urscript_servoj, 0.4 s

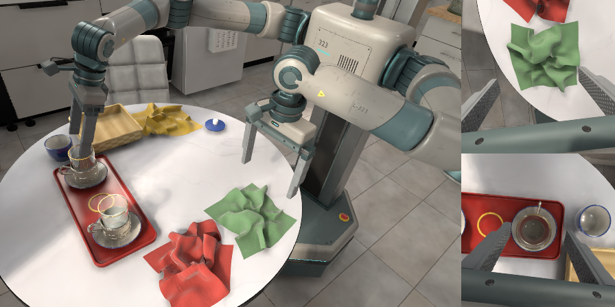R joints 100 25 -101 55 -90 76 -139, 857 -265 871, 29 -5 -96, -17 -99 0, 87. L joints 98 33 -81 100 99 -101 69, 599 149 917, 0 -1 -100, 0 -100 1, 128. Torso joints 538. Camera 1058 428 1409, -58 -50 -64, -72 69 11
servoj([1.7443, 0.4313, -1.7590, 0.9609, -1.5728, 1.3326, -2.4320]) # right
rq_move(81) # right
servoj([1.7040, 0.5754, -1.4207, 1.7499, 1.7206, -1.7596, 1.2005]) # left
rq_move(0) # left
set_torso([0.538])

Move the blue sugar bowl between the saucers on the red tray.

servoj([1.7547, 0.5257, -1.7528, 0.9948, -1.5951, 1.2950, -2.5050]) # right
rq_move(73) # right
